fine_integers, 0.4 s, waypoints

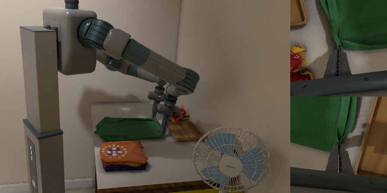R 528 -200 817, -14 6 -99, 89 -43 -15, 4. L 635 20 817, -14 6 -99, -89 43 16, 3. Base. Camera -527 -1308 1539, 60 74 -32, 79 -62 5
52751,-19981,81733,-25501,-16007,1249,376,63540,1984,81702,16151,-25846,-1976,286,0,0,0

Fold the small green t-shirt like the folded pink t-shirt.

53819,-20563,80333,-25053,-15720,1578,599,64609,1402,80302,15997,-25595,-2632,0,-31,28,-5
